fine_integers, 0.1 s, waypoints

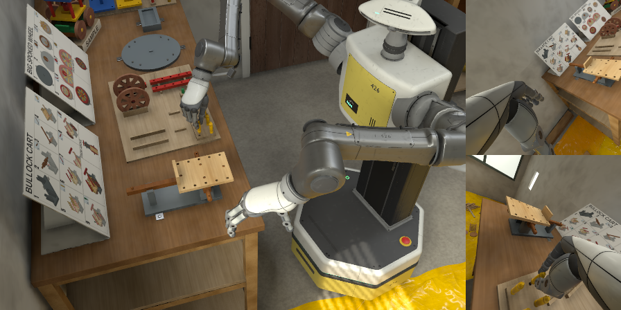R 595 -243 76, 5 3 -100, 85 53 6, 0, tips 16 37 134, 18 60 136, 7 48 68, -11 46 60. L 688 320 293, 0 0 -100, -86 52 0, 104, tips 9 10 133, 25 -112 135, 7 -113 135, -11 -113 131. Base. Camera 996 826 1174, -29 -60 -74, -88 47 -3
59547,-24343,7583,15136,27203,763,41,1640,3730,13383,1820,6024,13574,711,4759,6837,-1107,4569,6030,68824,31987,29304,-15426,27325,21,10370,876,998,13307,2489,-11242,13486,651,-11260,13531,-1133,-11324,13129,0,0,0

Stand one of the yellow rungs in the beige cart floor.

60009,-23707,10498,15139,27208,735,21,1713,4602,13145,1948,5022,13235,711,4862,6763,-1107,4665,6038,68819,31956,29318,-15427,27327,21,10370,876,995,13308,2490,-11244,13485,651,-11259,13531,-1133,-11324,13129,-47,32,0
